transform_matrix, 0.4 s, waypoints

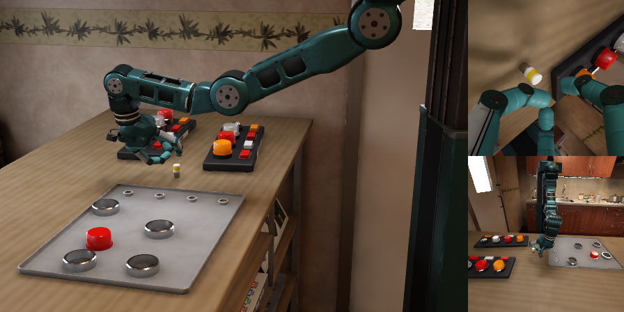R 533 -214 908, -58 -47 -66, -54 -38 75, 21, tips 0 -4 142, 23 13 152, -22 13 152. Base. Camera 390 1317 1405, -1 -95 -31, -100 2 -1
matrix: 0.601 -0.545 -0.585 0.533 -0.798 -0.375 -0.471 -0.214 0.037 0.750 -0.660 0.908; gripper: 0.021; thumb: 0.000 -0.004 0.142; index: 0.023 0.013 0.152; middle: -0.022 0.013 0.152
base: 0.000 0.000 0.000

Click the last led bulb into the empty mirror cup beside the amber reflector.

gripper: 0.033; thumb: 0.000 -0.026 0.152; index: 0.023 0.014 0.152
